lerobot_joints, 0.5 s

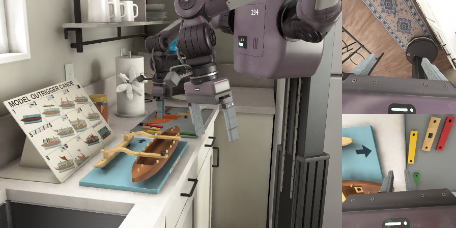R joints 106 85 -129 126 -70 -11 -17, 323 -342 100, 0 1 -100, -56 -83 -1, 25. L joints 132 50 -141 105 -81 23 144, 426 348 233, -18 12 -98, 19 -97 -16, 110. Torso joints 888. Base. Camera 803 1086 487, -33 -91 -25, -94 34 0
{"right_j1.pos": 106.4, "right_j2.pos": 84.5, "right_j3.pos": -128.5, "right_j4.pos": 125.6, "right_j5.pos": -70.2, "right_j6.pos": -11.4, "right_j7.pos": -17.4, "right_grip.pos": 23, "left_j1.pos": 132.1, "left_j2.pos": 50.0, "left_j3.pos": -141.4, "left_j4.pos": 104.7, "left_j5.pos": -80.5, "left_j6.pos": 22.8, "left_j7.pos": 144.1, "left_grip.pos": 100, "t1.pos": 888.4, "forward.pos": 0.0, "left.pos": 0.0, "turn_left.pos": 0.0}

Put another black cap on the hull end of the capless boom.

{"right_j1.pos": 93.0, "right_j2.pos": 112.8, "right_j3.pos": -115.0, "right_j4.pos": 119.9, "right_j5.pos": -70.7, "right_j6.pos": -11.8, "right_j7.pos": -50.5, "right_grip.pos": 23, "left_j1.pos": 131.5, "left_j2.pos": 49.8, "left_j3.pos": -141.5, "left_j4.pos": 104.5, "left_j5.pos": -80.1, "left_j6.pos": 22.6, "left_j7.pos": 144.2, "left_grip.pos": 100, "t1.pos": 891.2, "forward.pos": -0.1, "left.pos": 0.0, "turn_left.pos": 0.0}
